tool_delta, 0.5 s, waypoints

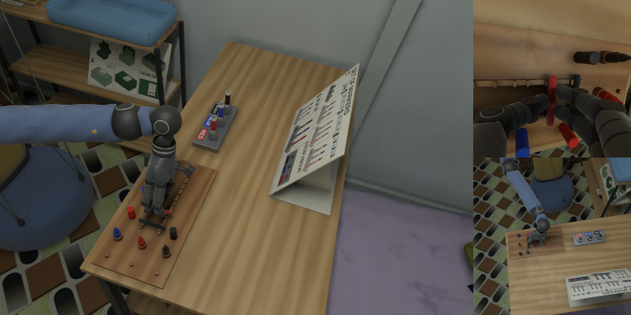R -143 843 531, -9 95 -31, -29 -33 -90, 6, tips 0 -15 176, 15 13 178, -15 13 178. Base. Camera 886, 6 76 65, 100 -8 0

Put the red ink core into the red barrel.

R503472446503523493494t500504498i500496499m500497499 B500500500
